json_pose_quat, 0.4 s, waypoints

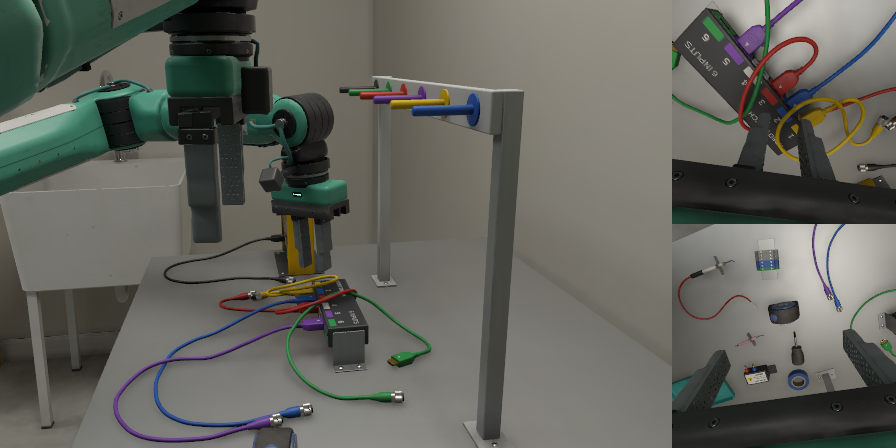R 545 37 281, 0 0 -100, 0 100 0, 110. L 610 399 109, 7 0 -100, -78 62 -5, 27. Camera 639 -449 400, 0 96 -27, 100 -1 -1
{"right": {"position": [0.545, 0.037, 0.281], "rotation": [0.001, 0.000, -1.000, 0.001], "gripper": 0.110}, "left": {"position": [0.610, 0.399, 0.109], "rotation": [0.031, -0.435, 0.900, -0.013], "gripper": 0.027}}

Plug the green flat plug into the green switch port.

{"right": {"position": [0.546, 0.037, 0.282], "rotation": [0.001, -0.001, -1.000, 0.001]}, "left": {"position": [0.643, 0.368, 0.109], "rotation": [0.070, -0.713, 0.696, -0.052], "gripper": 0.026}}
